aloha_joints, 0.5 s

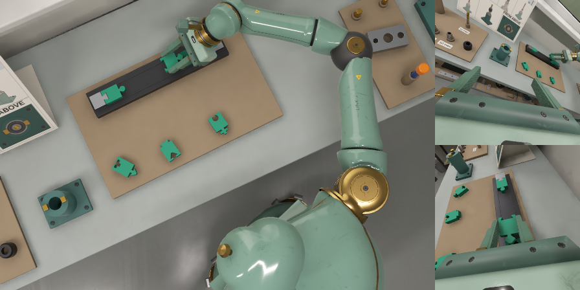R joints 103 47 -88 82 -68 57 -69, 670 -153 81, 25 76 -60, 95 -31 0, 36. L joints -3 55 82 144 -110 113 -10, 366 378 232, 76 -34 -55, -22 -94 27, 110. Torso joints 153. Base. Camera 308 -3 1363, 9 -7 -99, -68 -73 -1
[-0.045, 0.968, 1.434, 2.506, -1.919, 1.970, -0.177, 1.00, 1.806, 0.826, -1.540, 1.433, -1.188, 0.991, -1.198, 0.32, 0.153, 0.000, 0.000, 0.000]

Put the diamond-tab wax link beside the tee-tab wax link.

[-0.045, 0.967, 1.433, 2.506, -1.919, 1.970, -0.177, 1.00, 1.774, 0.814, -1.519, 1.393, -1.155, 1.020, -1.290, 0.00, 0.153, 0.000, 0.000, 0.000]
